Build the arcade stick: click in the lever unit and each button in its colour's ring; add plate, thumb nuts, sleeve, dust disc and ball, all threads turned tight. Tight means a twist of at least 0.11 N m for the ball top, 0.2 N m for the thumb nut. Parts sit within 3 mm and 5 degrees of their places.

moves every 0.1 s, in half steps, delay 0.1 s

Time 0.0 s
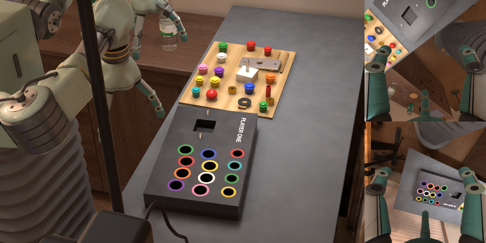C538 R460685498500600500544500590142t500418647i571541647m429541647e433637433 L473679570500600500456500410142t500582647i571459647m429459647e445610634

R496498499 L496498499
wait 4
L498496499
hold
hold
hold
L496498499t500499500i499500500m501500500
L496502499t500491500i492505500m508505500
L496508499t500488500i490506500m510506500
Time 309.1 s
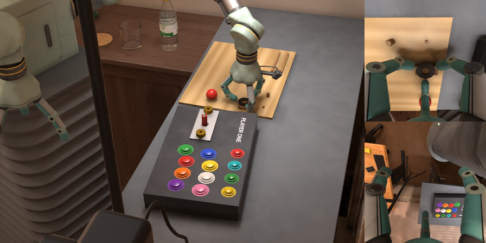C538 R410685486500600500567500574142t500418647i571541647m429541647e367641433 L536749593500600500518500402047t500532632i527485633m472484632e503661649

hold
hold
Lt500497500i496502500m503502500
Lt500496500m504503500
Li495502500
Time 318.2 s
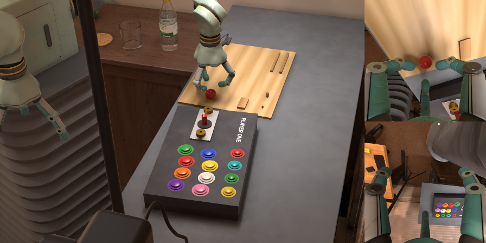C538 R410685486500600500567500574142t500418647i571541647m429541647e367641433 L511740602500600500599500485045t500531633i526485632m474485632e489662667

L497498500
L497498500
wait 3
L496516499
L496534499
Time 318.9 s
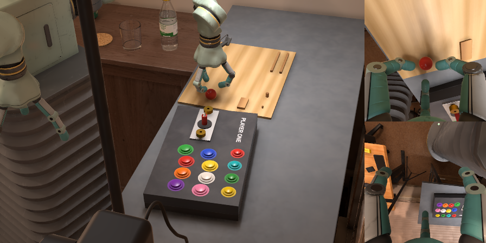C538 R410685486500600500567500574142t500418647i571541647m429541647e367641433 L511740603500600500599500485045t500531633i526485632m474485632e489662667

L494546501
L497544500
L497530500
L497518500
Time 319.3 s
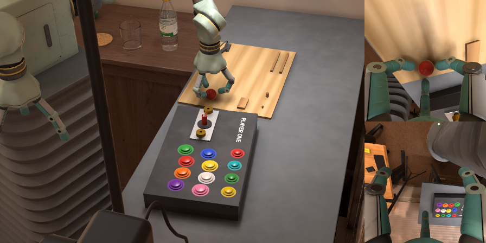C538 R410685486500600500567500574142t500418647i571541647m429541647e367641433 L511746603500600500599500485045t500531633i526485632m474485632e490663666

hold
hold
L497498500
hold
hold
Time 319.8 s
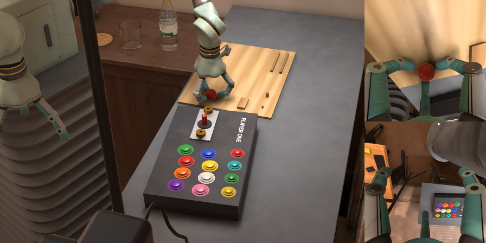C538 R410685486500600500567500574142t500418647i571541647m429541647e367641433 L511749603500600500599500485045t500531633i526485632m474485632e491663665

Lt500497499i496503500m504502500
hold
Lt500496500i496503500m504502500
Lt500495500i496502500m504502500
Li496502500m504502500
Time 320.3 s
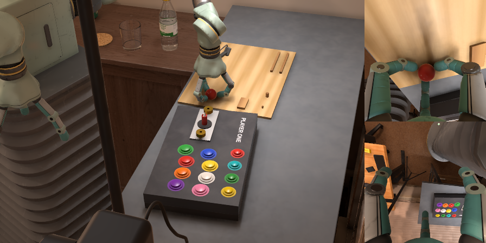C538 R410685486500600500567500574142t500418647i571541647m429541647e367641433 L511749603500600500599500485036t500527632i522488632m477487632e491663665

Lt500496500i496502500m504502500
Lt500502500i496502500m499500500
Lt500500499i499501499m501501499
Lt500498498i496502497m504503497
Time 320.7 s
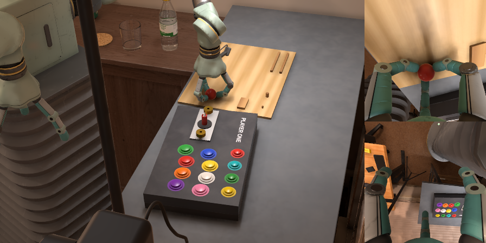C538 R410685486500600500567500574142t500418647i571541647m429541647e367641433 L511749603500600500599500485032t500526633i519489633m479488633e491663665

Lt500496498i496502497m506503497
hold
Lt500496499m505503498
L498490499i496502498
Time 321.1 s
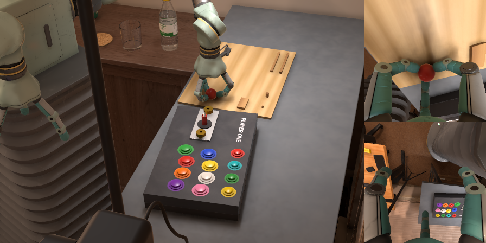C538 R410685486500600500567500574142t500418647i571541647m429541647e367641433 L511749603500600500599500485030t500525632i518490632m480488632e491663665

L498476499
L496456489500492500500
L493436472500480500500
L491430453500466500500
